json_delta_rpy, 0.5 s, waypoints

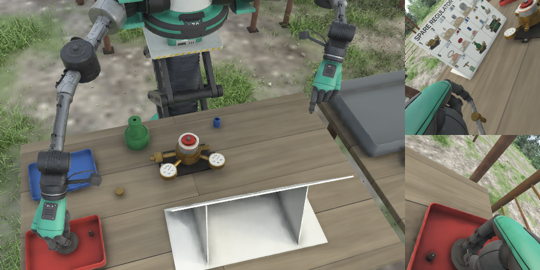R 710 -504 35, -1 0 -100, 92 -40 -1, 1, tips 15 37 124, 25 54 127, 5 53 125, -10 43 56, -22 42 51. L 505 288 142, -1 0 -100, -82 58 1, 43, tips 15 -8 125, 15 -85 125, 6 -45 63, -10 -43 56, -22 -42 51. Base. Camera 1217 -322 982, -61 21 -76, 28 96 4

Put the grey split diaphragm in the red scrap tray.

{"right": {"position": {"x": 0.2, "y": -0.2, "z": -4.8}, "rotation": {"roll": -0.3, "pitch": -0.2, "yaw": 0.0}, "grip": 0.00, "thumb": {"thumb_x": 2.6, "thumb_y": 12.0, "thumb_z": -3.7}, "index": {"index_x": -2.7, "index_y": -9.2, "index_z": -3.2}, "middle": {"middle_x": 0.0, "middle_y": -2.2, "middle_z": -1.1}, "ring": {"ring_x": -0.1, "ring_y": -0.1, "ring_z": 0.0}, "little": {"little_x": 0.5, "little_y": -0.4, "little_z": 0.4}}, "left": {"position": {"x": -0.3, "y": 0.1, "z": 0.2}, "grip": 0.29, "thumb": {"thumb_x": 0.7, "thumb_y": -13.1, "thumb_z": -0.3}, "index": {"index_x": 1.5, "index_y": 12.5, "index_z": 0.1}, "middle": {"middle_x": 0.0, "middle_y": 0.0, "middle_z": -0.1}, "ring": {"ring_x": -0.2, "ring_y": -0.3, "ring_z": -0.3}, "little": {"little_x": 0.7, "little_y": 0.7, "little_z": 0.2}}, "base": {"forward": 0.2, "left": 0.0, "turn_left": 0.0}}
